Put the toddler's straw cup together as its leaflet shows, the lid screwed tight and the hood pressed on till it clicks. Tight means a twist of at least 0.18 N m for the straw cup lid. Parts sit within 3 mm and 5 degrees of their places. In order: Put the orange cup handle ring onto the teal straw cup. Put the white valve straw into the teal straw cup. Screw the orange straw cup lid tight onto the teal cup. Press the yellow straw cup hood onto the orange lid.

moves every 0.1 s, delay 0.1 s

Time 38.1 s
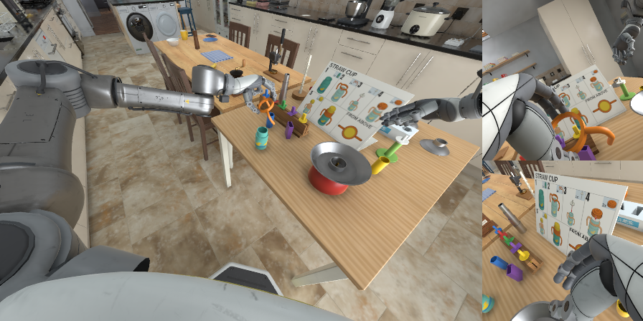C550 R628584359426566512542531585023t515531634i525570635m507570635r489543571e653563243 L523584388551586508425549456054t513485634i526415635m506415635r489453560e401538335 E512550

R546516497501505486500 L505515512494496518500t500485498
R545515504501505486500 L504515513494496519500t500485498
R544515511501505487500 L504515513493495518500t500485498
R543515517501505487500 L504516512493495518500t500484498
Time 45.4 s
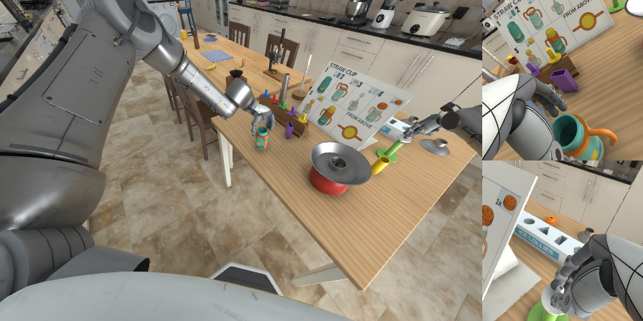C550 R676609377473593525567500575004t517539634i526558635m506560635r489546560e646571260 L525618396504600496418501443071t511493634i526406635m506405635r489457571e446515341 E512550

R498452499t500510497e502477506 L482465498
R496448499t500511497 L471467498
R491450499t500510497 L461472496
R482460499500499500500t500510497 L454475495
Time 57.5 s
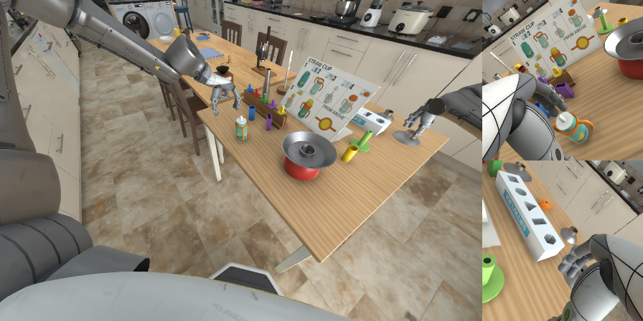C550 R677609381501600500545499589070t512508634i526594636m506594635r489543571e646560269 L486592393504600496418501443071t511493634i526406635m506405635r489457571e416496323 E512550

B474440499
B475441499
B477445500
B479450500
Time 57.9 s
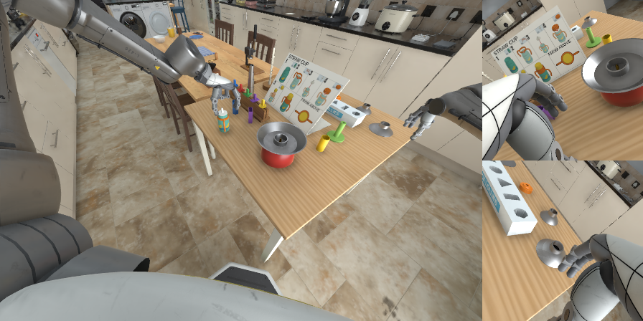C550 R677609381500600500545499589070t512508634i526594636m506594635r489543571e645560270 L486591393504600496418501443071t511493634i526406635m506405635r489457571e416496324 E512550

B482457499
B485465499
B489473500
B493483500
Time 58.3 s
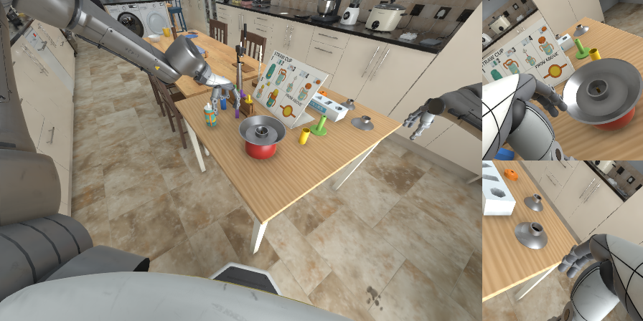C550 R677609381500600500545499589070t512508634i526594636m506594635r489543571e643560271 L485591393503600496418501443071t511493634i526406635m506405635r489457571e413496326 E512550

B497493500
B500496502
B503492507
B505484513
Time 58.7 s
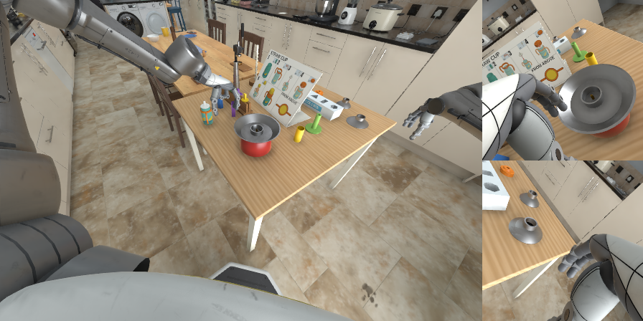C550 R677609381501600500545499589070t512508634i526594636m506594635r489543571e644560272 L486592393504600496418501443071t511493634i526406635m506405635r489457571e414496326 E512550

B507477518
B509471523
B511465527
B513459532
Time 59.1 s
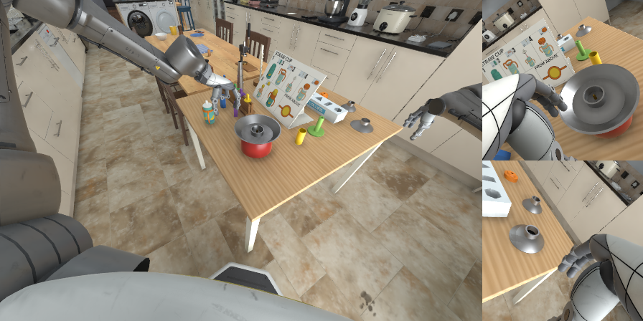C550 R677609381500600500545499589070t512508634i526594636m506594635r489543571e645560273 L486591393504600496418501443071t511493634i526406635m506405635r489457571e415496325 E512550

B515453537
B517448540
B518445543
B519441546
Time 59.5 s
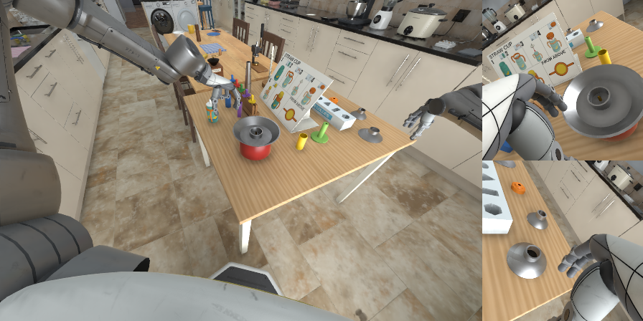C550 R677609381501600500545499589070t512508634i526594636m506594635r489543571e646560275 L486591393504600496418501443071t511493634i526406635m506405635r489457571e415496325 E512550

B520438548
B522435550
B522434552
B522433553
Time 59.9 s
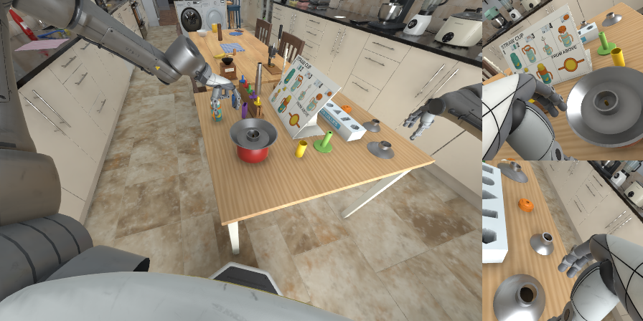C550 R677609381501600500545499589070t512508634i526594636m506594635r489543571e646560275 L486591393504600496418501443071t511493634i526406635m506405635r489457571e415496325 E512550

B523433553
B523433552
B522434551
B521436550
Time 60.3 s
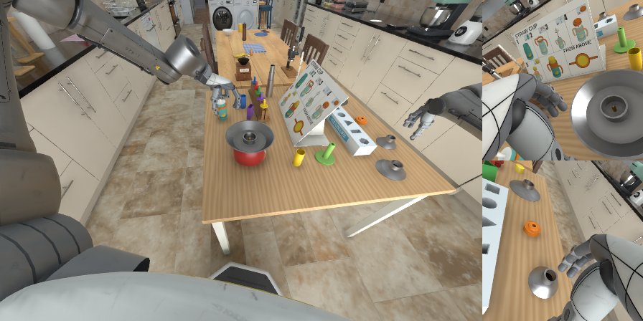C550 R677609381500600500545500589070t512508634i526594636m506594635r489543571e646560275 L486592393504600496418501443071t511493634i526406635m506405635r489457571e415496324 E512550

B520439548
B519442545
B517447542
B516451538
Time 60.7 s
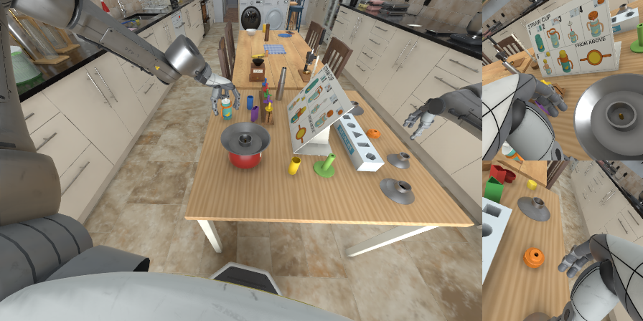C550 R677609381500600500545500589070t512508634i526594636m506594635r489543571e645560274 L486591393504600496418501443071t511493634i526406635m506405635r489457571e414496325 E512550

B514456534
B512461531
B510467526
B509473521
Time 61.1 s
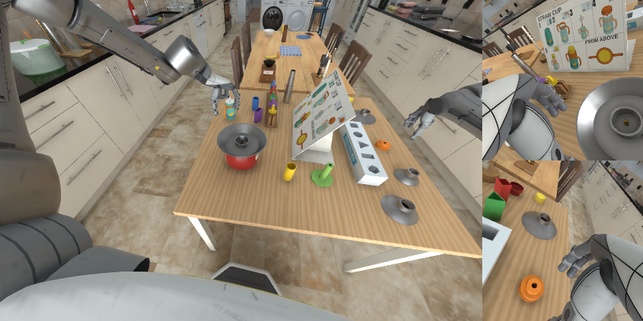C550 R677609381500600500545500589070t512508634i526594636m506594635r489543571e644560273 L485592393504600496418501443071t511493634i526406635m506405635r489457571e413496325 E512550

B506480515
B504487510
B502493505
hold
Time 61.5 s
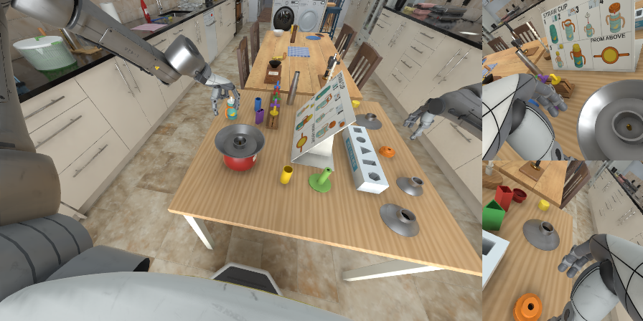C550 R677609381500600500545500589070t512508634i526594636m506594635r489543571e643560271 L485591393504600496418501443071t511493634i526406635m506405635r489457571e412496325 E512550

hold
hold
hold
hold
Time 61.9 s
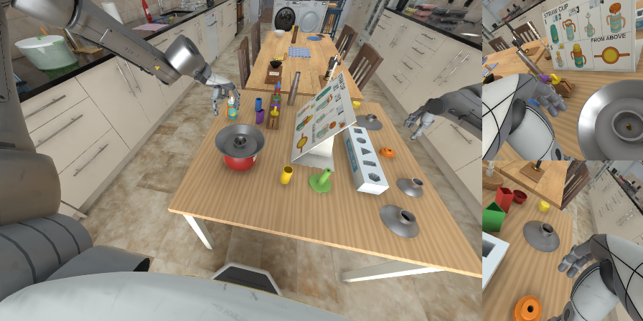C550 R677609381501600500545499589070t512508634i526594636m506594635r489543571e643560271 L486591393504600496418501443071t511493634i526406635m506405635r489457571e414496326 E512550

E488495
E461484
E430471
E408462
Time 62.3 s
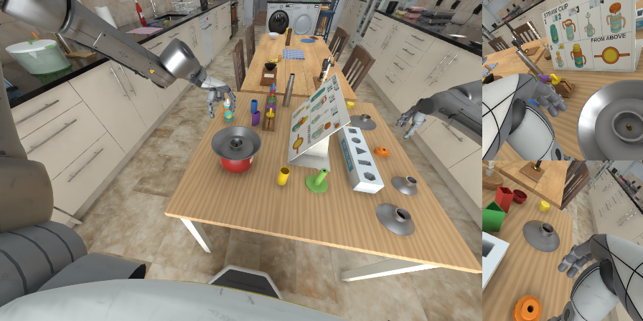C548 R663610396500600500537499593070t512508634i526594636m506594635r489543571e639561283 L471592390504600496423501436071t511493634i526406635m506405635r489457571e405497317 E507548

E407462
E427470
hold
hold
